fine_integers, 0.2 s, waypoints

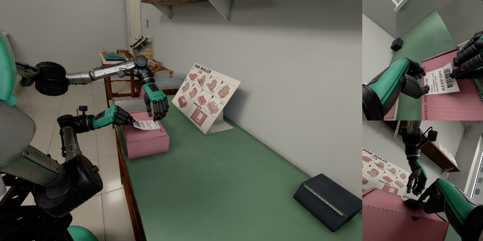R 449 9 106, 75 -43 -49, 32 -42 85, 0, tips 16 40 124, 18 50 125, 6 45 63, -11 43 56, -22 42 51. L 528 -30 118, 0 -3 -100, 16 99 -3, 29, tips 15 -25 124, 21 -69 125, 4 -68 125, -12 -70 122, -27 -72 109. Base. Camera 94 -492 457, 71 51 -49, 62 -78 9
44858,913,10622,19916,8876,7454,0,1639,3988,12424,1830,4965,12498,600,4494,6290,-1054,4312,5565,-2209,4163,5120,52820,-2977,11785,-2523,-31298,404,2851,1493,-2505,12433,2084,-6876,12514,388,-6836,12497,-1235,-6974,12156,-2749,-7185,10910,0,0,0

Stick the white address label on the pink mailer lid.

44875,918,10583,19917,8878,7452,23,2067,5612,11812,1971,3383,11773,602,4502,6292,-1075,4341,5519,-2153,4120,5160,52675,-3079,9455,-2519,-31283,392,2895,1503,-2462,12405,2082,-6879,12506,390,-6851,12503,-1237,-6984,12161,-2750,-7177,10908,-8,-18,1
